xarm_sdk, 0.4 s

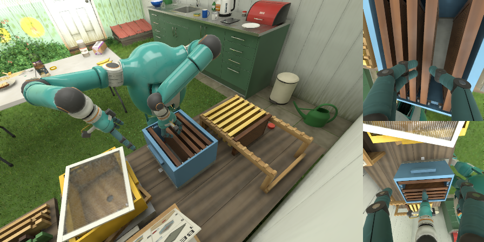R 451 -249 1060, -9 36 -93, -97 -22 1, 126, tips 0 -75 146, 12 74 146, -12 74 146. L 402 -40 916, -6 22 -97, 24 -94 -23, 22, tips 0 20 145, 12 -19 146, -12 -19 146. Base. Camera 933 -159 1528, -68 21 -70, 37 93 -8
right.set_servo_cartesian([451.1, -248.7, 1059.7, 179.6, 21.9, -77.2])
right.set_gripper_position(850)
right.move_thumb(0.0, -74.6, 145.9)
right.move_index(11.5, 74.1, 146.4)
right.move_middle(-11.5, 74.3, 146.2)
left.set_servo_cartesian([401.7, -40.2, 915.6, -166.6, 0.2, 14.5])
left.set_gripper_position(147)
left.move_thumb(0.0, 19.8, 144.9)
left.move_index(11.5, -19.4, 146.3)
left.move_middle(-11.5, -18.9, 146.3)
base.move(0.0, 0.0, 0.0)

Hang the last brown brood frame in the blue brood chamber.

right.move_thumb(0.0, -74.7, 146.0)
right.move_index(11.5, 74.0, 146.5)
right.move_middle(-11.5, 74.2, 146.2)
left.set_servo_cartesian([412.1, 7.3, 923.3, -167.7, 0.4, 4.4])
left.set_gripper_position(166)
left.move_thumb(0.0, 21.8, 144.9)
left.move_index(11.5, -20.4, 146.3)
left.move_middle(-11.5, -19.9, 146.2)
